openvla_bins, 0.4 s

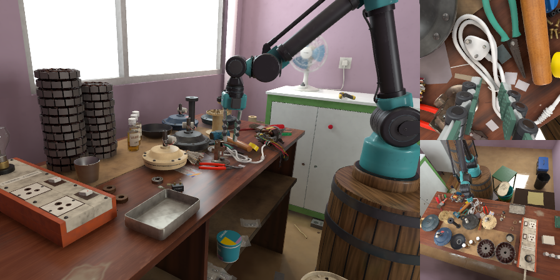R 76 -16 1108, -7 94 35, 99 2 14, 24. Camera 1152, 4 -95 -30

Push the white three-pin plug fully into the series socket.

133 130 122 121 182 143 44
